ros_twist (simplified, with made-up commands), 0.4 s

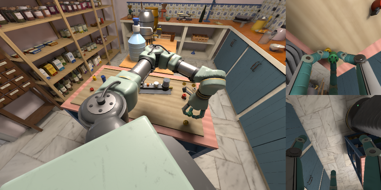R 396 -382 267, 0 0 -100, 0 100 0, 142, tips 0 -82 147, 71 41 147, -71 41 147. L 440 189 93, 1 0 -100, 84 55 0, 25, tips 0 20 146, 18 -11 146, -19 -11 146. Base. Head 61 48. Camera 64 68 570, 32 59 -74, 87 -48 0

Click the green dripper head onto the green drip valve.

right_twist: {linear: {x: 0.000, y: 0.002, z: 0.001}, angular: {x: 0.00, y: 0.00, z: 0.00}}
right_gripper: {position: 0.142}
right_thumb: {thumb_x: 0.000, thumb_y: 0.000, thumb_z: 0.000}
right_index: {index_x: 0.000, index_y: 0.000, index_z: 0.000}
right_middle: {middle_x: 0.000, middle_y: 0.000, middle_z: 0.000}
left_twist: {linear: {x: -0.101, y: 0.201, z: 0.043}, angular: {x: 0.00, y: 0.01, z: -0.17}}
left_gripper: {position: 0.010}
left_thumb: {thumb_x: 0.000, thumb_y: 0.000, thumb_z: 0.000}
left_index: {index_x: 0.000, index_y: 0.000, index_z: 0.000}
left_middle: {middle_x: 0.000, middle_y: 0.000, middle_z: 0.000}
cmd_vel: {linear: {x: 0.000, y: 0.000}, angular: {z: 0.000}}
head: {pan: 0.00, tilt: 0.00}
